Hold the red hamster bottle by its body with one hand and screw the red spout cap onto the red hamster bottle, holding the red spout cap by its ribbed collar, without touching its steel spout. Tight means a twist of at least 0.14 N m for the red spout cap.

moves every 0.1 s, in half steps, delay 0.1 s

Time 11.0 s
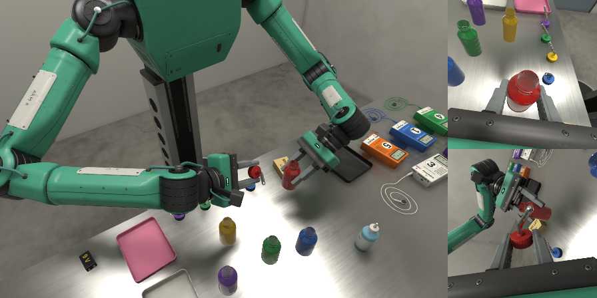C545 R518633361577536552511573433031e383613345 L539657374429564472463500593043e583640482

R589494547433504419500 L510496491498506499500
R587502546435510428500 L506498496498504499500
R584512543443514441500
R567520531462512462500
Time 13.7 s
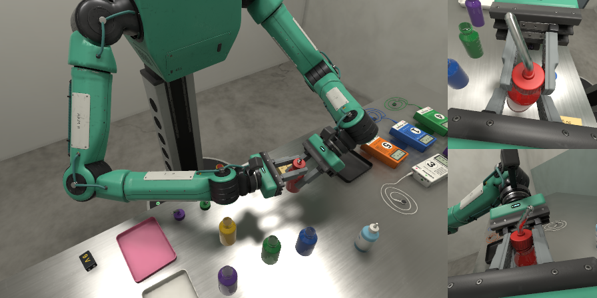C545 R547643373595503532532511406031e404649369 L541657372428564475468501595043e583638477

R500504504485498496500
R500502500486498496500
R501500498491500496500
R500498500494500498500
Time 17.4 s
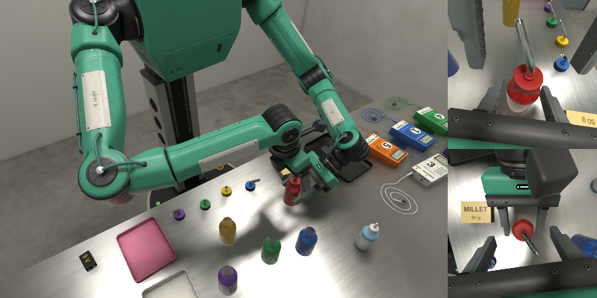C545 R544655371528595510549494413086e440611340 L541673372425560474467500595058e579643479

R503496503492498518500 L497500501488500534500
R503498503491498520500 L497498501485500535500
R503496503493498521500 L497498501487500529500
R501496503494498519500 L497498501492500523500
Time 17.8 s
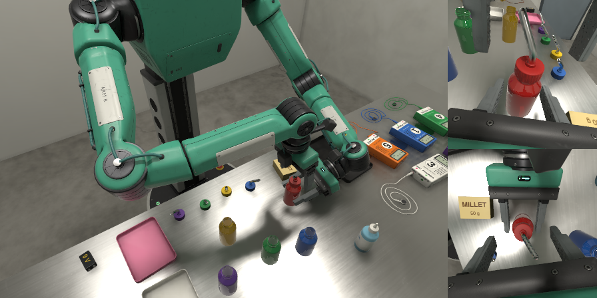C545 R545654371514599505551497414086e449608340 L540673372412537470468500595058e572648480

R502498501493498517500 L497498501496500514460
R499498502494498513500 L497498501498498506460
R499496502497500507500 L499498502499498502460
L499498502500500500490
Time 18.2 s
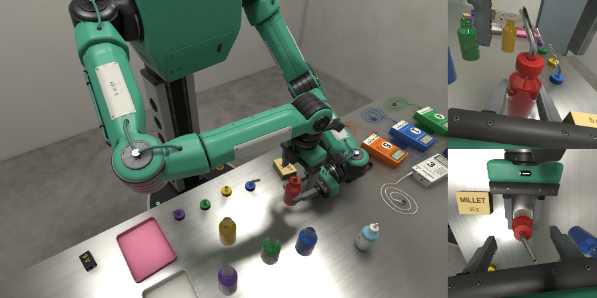C545 R545654372502600501552500415086e457604342 L540673372409525468467500594043e570650480

L498498499501500498490
L498498499501500498490
hold
hold
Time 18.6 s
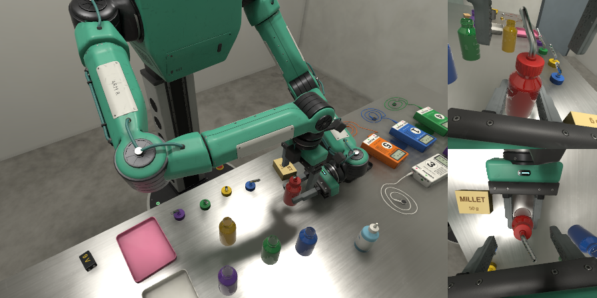C545 R545654372500600500552500415086e457604342 L540673371409526468467500594043e570650480

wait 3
L497498501
L496498500
R497500501
hold
R497498501
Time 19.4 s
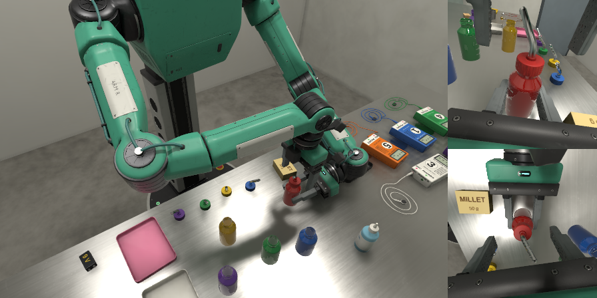C545 R545654372500600500552500415086e457604342 L540673371409526468467500594043e570650479

hold
R497500501500500500495
R497514503
R497528503500500500489
R497530503
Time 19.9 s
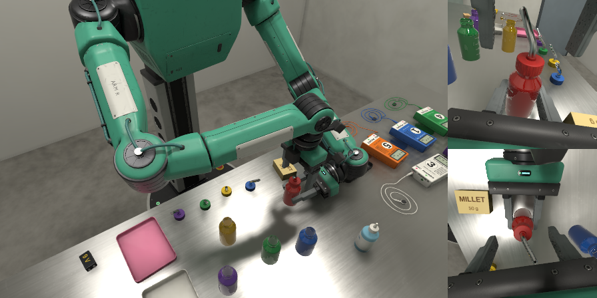C545 R545656372500600500552500415081e457605343 L540673371409526468467500594043e570650479

R497526501
R497516501
hold
L497498501
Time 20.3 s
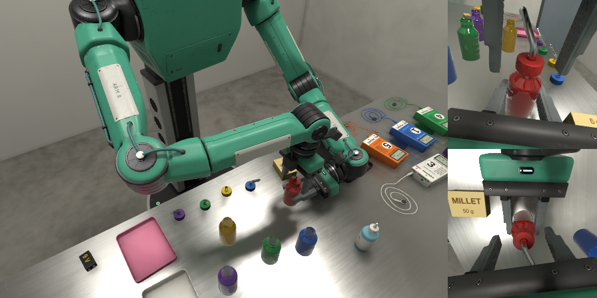C545 R545662372500600500552500415070e456607343 L540673371409526468467500594043e570650479

R499498502500500500460
R497498501500500500460
R497498501500500500460
R497498501500500500464
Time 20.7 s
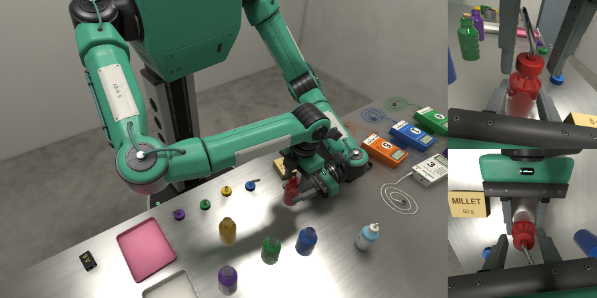C545 R545662372500600500552500415036e456607343 L540673371409526468467500594043e570650479

hold
L500498500500500500500
R498498504500504500500
R499498502500526500500
R499498502500554500500
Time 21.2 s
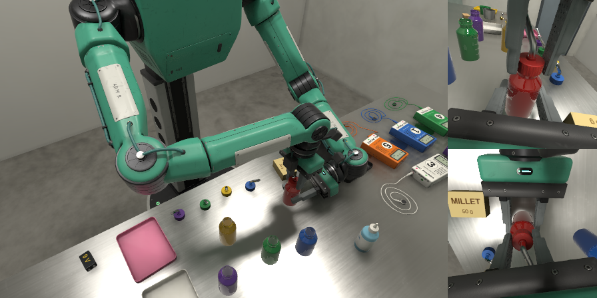C545 R545662372500600500551500414031e456607343 L540673372409526468467500595043e570650479

R498498504500580500500
R497498503500598500500
R498498504500606500500
R498498506500608500500
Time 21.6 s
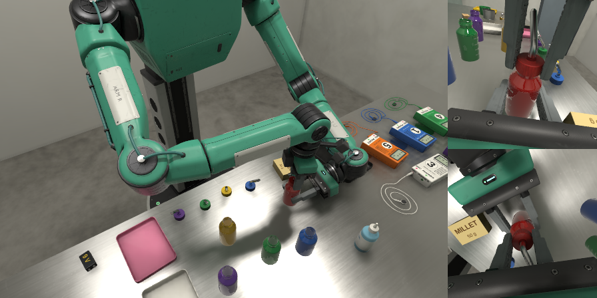C545 R545662372500600500497500400031e456611345 L540673372409526469468501595043e570650479

R498498506500608500500
R498498506502608501500e500538524
R498498506502608501500
R498498506502608501500
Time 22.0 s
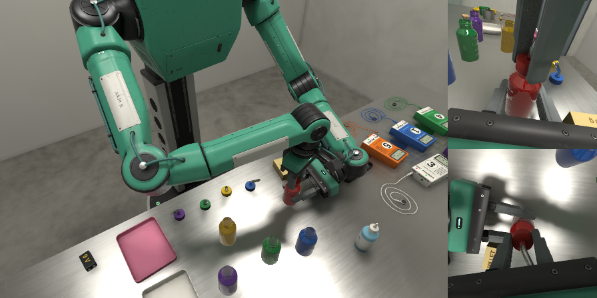C545 R545662371500600499425500434031e456618349 L540673372409526469468501595043e570650479

R499498506502608501500e503514512
R499498506502606501500e505504504
R499498506503608499500e504498500
R499496508503606499500
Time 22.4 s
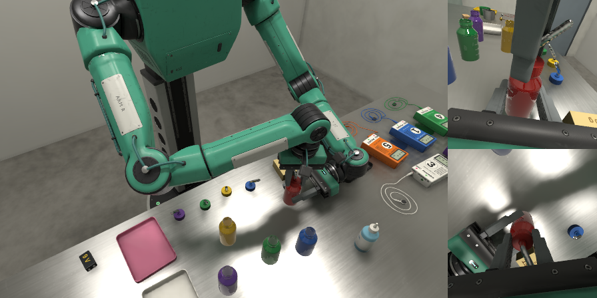C545 R545662371500600499401500510031e456622352 L540673372409525468467500595043e570650479

R499496506503604499500
R501498507503592499500
R501496507503556499500
R499496506503520499500
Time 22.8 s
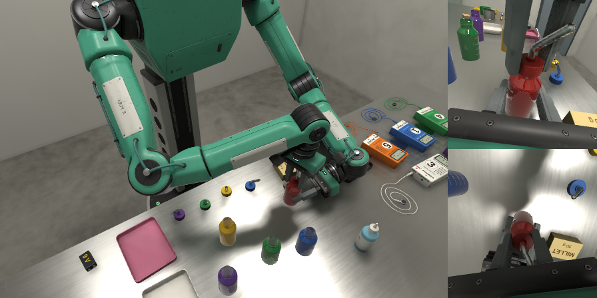C545 R545662371500600499436500577031e456626355 L541673372409526468467500595043e570650479

hold
hold
R497498501500500500500
hold
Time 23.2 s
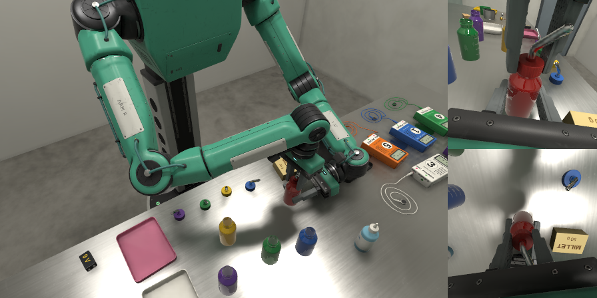C545 R544662371499600499443500582031e456627355 L540673372409526468467500595043e570650479

hold
hold
R497498501500500500500
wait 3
R499498502500500500540
R499498502500500500540
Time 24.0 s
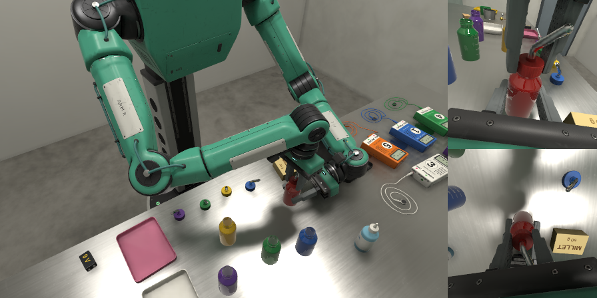C545 R544662371499600499443500582031e455627355 L540673371409526468467500594043e569650479

R499498502500500500540
R497498501500500500530
hold
hold
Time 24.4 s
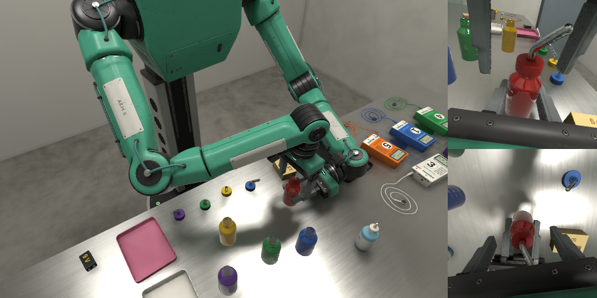C545 R544662371499600499443500582086e456627355 L540673371409526468467500594043e570650479

hold
R501498503501484498500
R502498505503460499500
R501496507502436501500
R498496504500416500500
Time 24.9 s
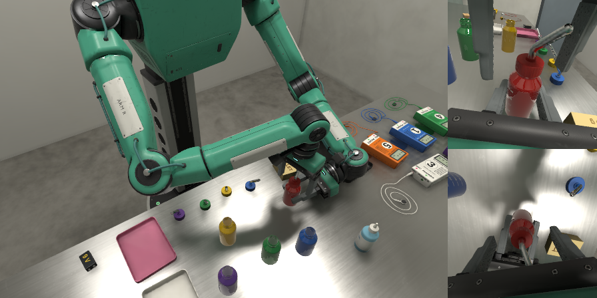C545 R545662372500600500427500569086e456626354 L540673371409526468467500594043e570650479

R497498501500404500500
R498498499500400500500
R500498500501400498500
R497498501501400498500
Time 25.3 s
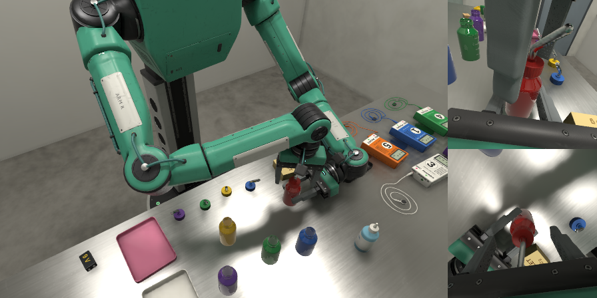C545 R545662372499600500400499503086e456619350 L540673371409526468467500594043e570650479

R497498501500400500500
R497498501500402500500
R497498501500400500500
R497498501500400500500
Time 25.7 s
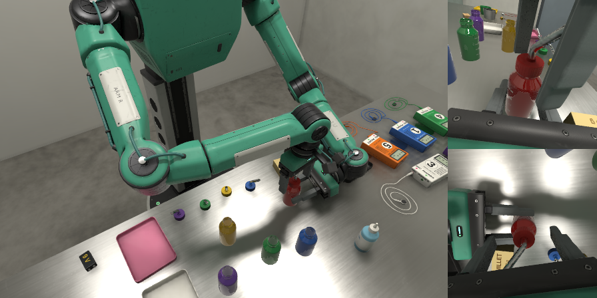C545 R545662372500600500426500433086e456612346 L540673371409526468467500594043e570650479

R499498502501398498500
R499498502503400499500
R497498501502400501500
R497498501500400500500
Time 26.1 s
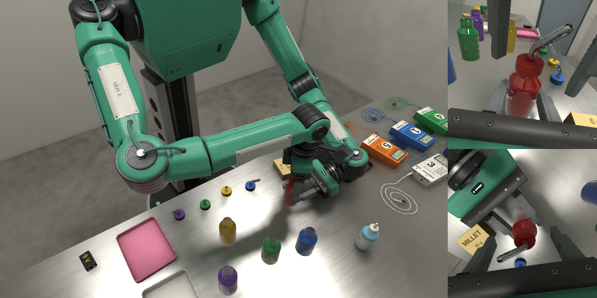C545 R545662372500600500494500400086e457606343 L540673371409526468467500594043e570650479

R497498501500402500500
R497498501500400500500
R500498500501400498500
R498498499500400500500
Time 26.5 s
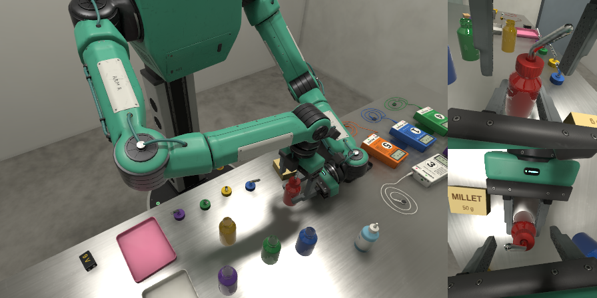C545 R545662372500600500565500424086e458601341 L540673371409526468467500594043e570650479

R497498501500400500500
R497498501500400500500
R497498501500428500500
R499498502502466501500
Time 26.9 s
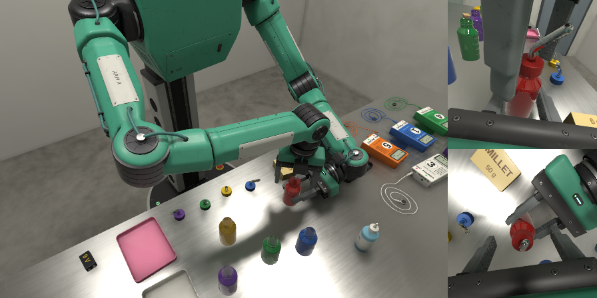C545 R545662372500600500599500487086e458596340 L540673371409526468467500594043e570650479

R497498501
R497498501500500500460
R497498501500502500460
R497498501500502500460
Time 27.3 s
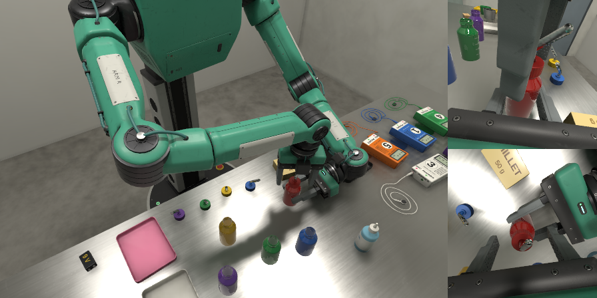C545 R545662372500600500600500495067e459595340 L540673371409526468467500594043e570650479

R499498502500500500460
R499498502500500500462
hold
hold
R497498501498516499500
